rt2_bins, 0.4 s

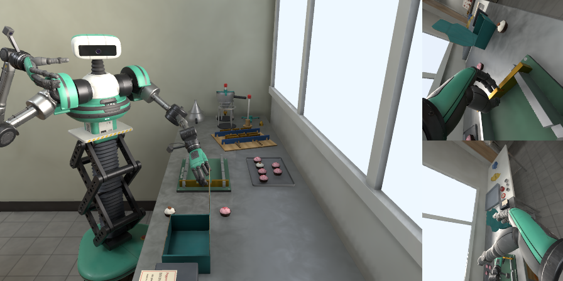R 426 -341 526, 68 73 -4, 66 -63 -40, 96, tips 15 -12 123, 21 106 124, 4 106 125, -13 107 122, -28 104 102. L 681 72 38, 34 24 -91, -70 71 -7, 18, tips 15 -30 124, 23 -63 125, 7 -63 126, -10 -40 61, -22 -40 56. Base. Camera 1518 -777 660, -64 69 -35, 73 68 0

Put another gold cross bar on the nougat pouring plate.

0 128 128 128 128 128 128 0 128 128 128 128 128 128 128 128 128 128 128 128 128 128 128 128 128 129 128 128 128 209 128 128 128 128 128 128 128 128 128 128 129 130 128 129 129 128 128 128
